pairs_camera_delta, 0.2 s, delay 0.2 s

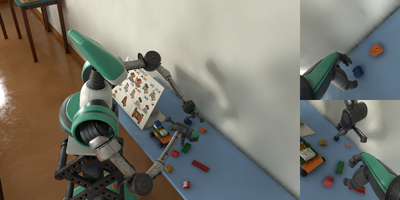R 196 225 1606, -9 73 67, 69 -45 57, 42, tips 15 18 124, 23 75 125, 6 75 125, -10 40 66, -21 39 59. L 244 114 1849, -27 58 77, -70 43 -57, 57, tips 15 -11 124, 24 -83 126, 6 -83 125, -10 -40 66, -21 -39 59. Base. Camera 1285, 3 -78 -63

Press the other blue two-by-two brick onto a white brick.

R: position x=+7 y=+5 z=-4 rotation rx=+0.0 ry=-0.4 rz=-0.3 grip=+1 thumb thumb_x=+0 thumb_y=+0 thumb_z=+0 index index_x=+0 index_y=+0 index_z=+0 middle middle_x=+0 middle_y=+0 middle_z=+0 ring ring_x=+0 ring_y=+0 ring_z=+0 little little_x=+0 little_y=+0 little_z=+0 | L: position x=+0 y=+5 z=+3 rotation rx=+0.7 ry=+0.4 rz=+0.3 grip=-7 thumb thumb_x=+0 thumb_y=-7 thumb_z=+0 index index_x=+0 index_y=+5 index_z=+0 middle middle_x=+0 middle_y=+5 middle_z=+0 ring ring_x=+0 ring_y=+0 ring_z=-1 little little_x=+1 little_y=+0 little_z=-1 | base forward=+0 left=+0 turn_left=+0.0
